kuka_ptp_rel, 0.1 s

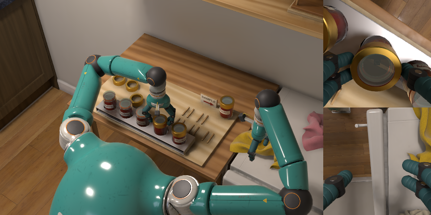R joints 132 103 -68 116 121 -111 49, 378 -336 213, 0 0 -100, 100 0 0, 63, tips 0 -41 146, 12 40 146, -12 40 147. L joints 115 56 -56 121 -75 103 -148, 392 78 100, 0 -1 -100, -47 88 -1, 56, tips 0 36 144, 12 -37 147, -12 -36 146. Torso joints 364. Base. Camera -513 -597 1383, 55 40 -73, 56 -83 -4

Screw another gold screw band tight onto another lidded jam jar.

R: PTP_REL {A1 0.25, A2 0.00, A3 0.19, A4 -0.12, A5 0.13, A6 -0.28, A7 0.08}
R: GRIP(63.5)
L: PTP_REL {A1 3.06, A2 0.97, A3 -1.47, A4 -0.79, A5 2.18, A6 -0.72, A7 0.02}
L: GRIP(65.1)
L: SET_thumb({thumb_x 0.0, thumb_y 3.5, thumb_z 1.0})
L: SET_index({index_x 0.0, index_y -2.8, index_z -0.1})
L: SET_middle({middle_x 0.0, middle_y -2.9, middle_z -0.2})
SET_torso({t1 -1.5})
